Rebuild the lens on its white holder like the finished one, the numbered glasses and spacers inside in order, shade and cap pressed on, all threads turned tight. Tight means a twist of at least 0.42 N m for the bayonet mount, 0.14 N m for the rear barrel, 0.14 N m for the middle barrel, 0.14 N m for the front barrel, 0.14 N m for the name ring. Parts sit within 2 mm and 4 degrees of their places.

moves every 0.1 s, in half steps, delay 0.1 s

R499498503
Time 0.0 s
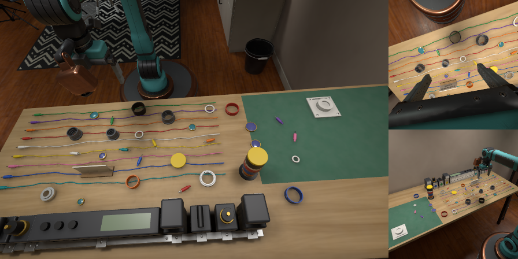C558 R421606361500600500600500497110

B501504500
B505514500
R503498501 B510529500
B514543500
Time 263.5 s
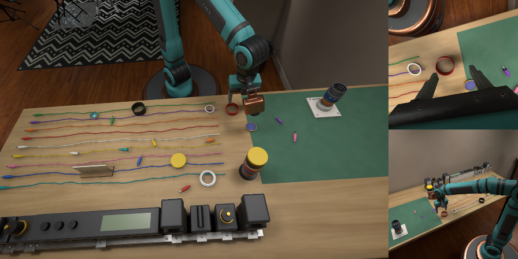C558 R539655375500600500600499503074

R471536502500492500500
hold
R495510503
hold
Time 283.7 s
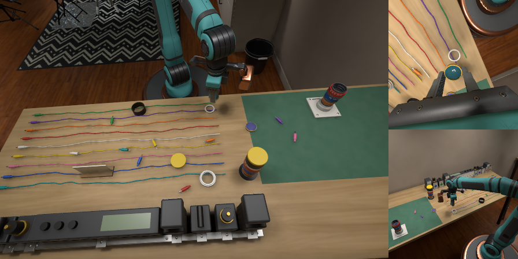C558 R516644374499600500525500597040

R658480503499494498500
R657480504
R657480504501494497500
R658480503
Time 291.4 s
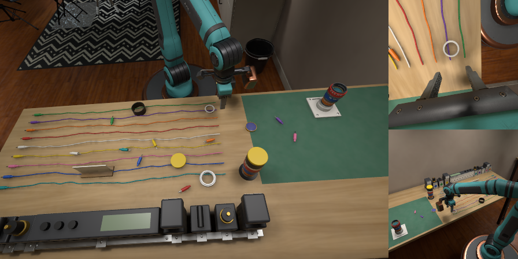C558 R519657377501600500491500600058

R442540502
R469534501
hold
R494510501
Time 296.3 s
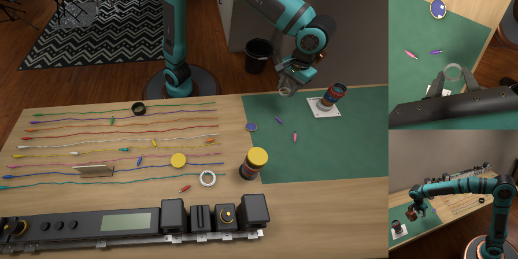C558 R586642375499600500442500582043

R650460501502470499500
R650460501502470499500
R650462501500472500500
R641464501499474498500
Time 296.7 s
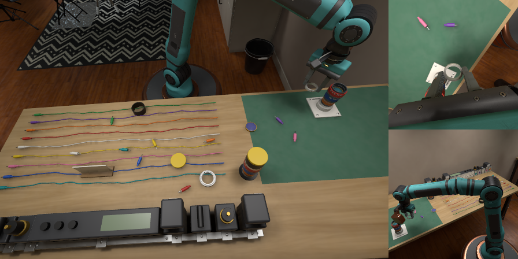C558 R609636375499600500430499571043

R628470502499476498500
R603486501499480498500
R581502502499486498500
R551516502
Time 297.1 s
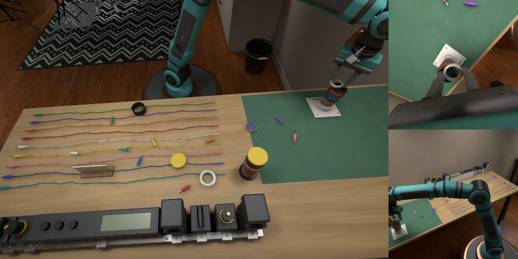C558 R628632374500600500422500562043

R528520501500496500500
R512514501
R504508503
hold
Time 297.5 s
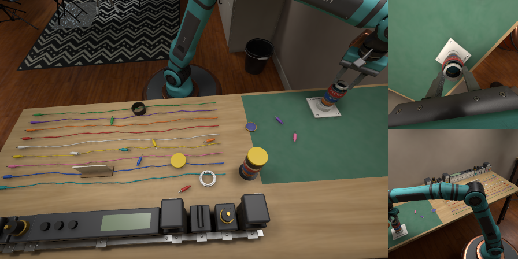C558 R633635374500600500420500560043

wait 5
R496496502
hold
hold
R496502502
R498508501
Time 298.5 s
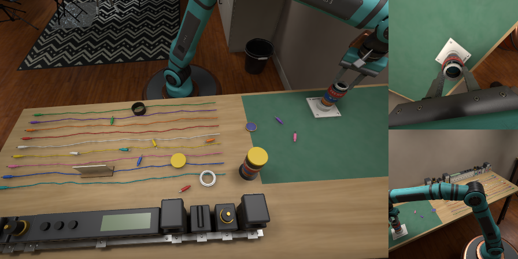C558 R633636374500600500420500560043

R498510501
R498510501
hold
hold
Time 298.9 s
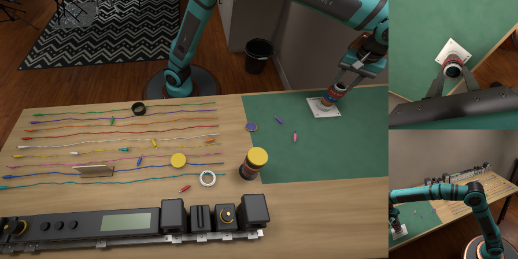C558 R633637374500600500420500560043

hold
hold
R499496503499500498510
R499496503500500500509
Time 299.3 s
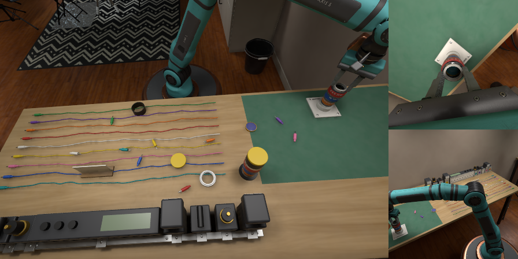C558 R633638374500600500420500560044

hold
R498498501500500500500
hold
hold
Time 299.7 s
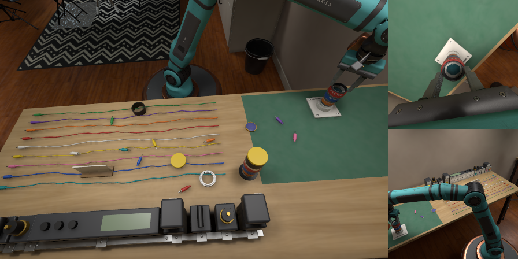C558 R633638374500600500420500560052

hold
R494484501500500500508
R488470499
R473462496
R453462489500498500500
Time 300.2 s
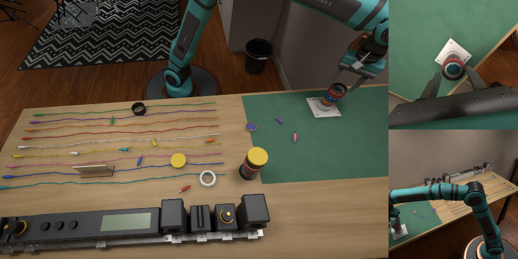C558 R633637374500600500420500560060

R423478480
R395496470499496498500
R375516465499496498500
R365530464500494500500
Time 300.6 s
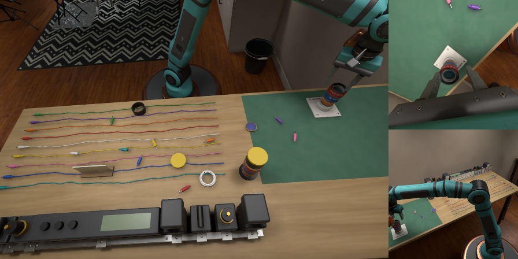C558 R624633372500600500420500559060

R359540462
R359544462500494500500
R359548462
R359548462500494500500
